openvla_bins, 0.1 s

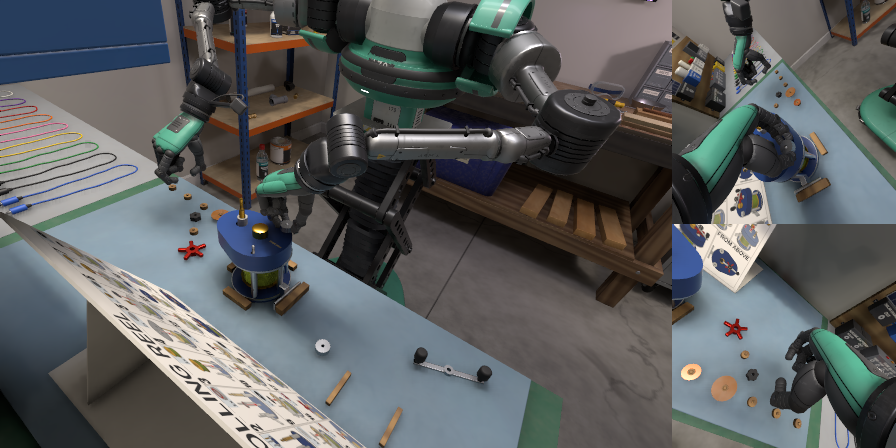R -328 -94 737, -13 79 60, -56 44 -70, 18, tips 17 24 106, 17 70 108, 7 43 74, -10 41 66, -21 39 59. L -85 -2 606, -14 78 61, 78 47 -42, 16, tips 16 -31 124, 24 -61 125, 6 -62 126, -10 -41 57, -22 -41 51. Base. Camera 525, 12 -79 -60

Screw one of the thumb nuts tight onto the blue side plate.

128 128 128 128 128 128 48 128 128 128 128 128 128 128 128 128 128 128 128 128 128 128 128 128 127 123 163 157 1 128 128 128 128 128 128 128 128 128 128 128 128 128 128 128 128 128 128
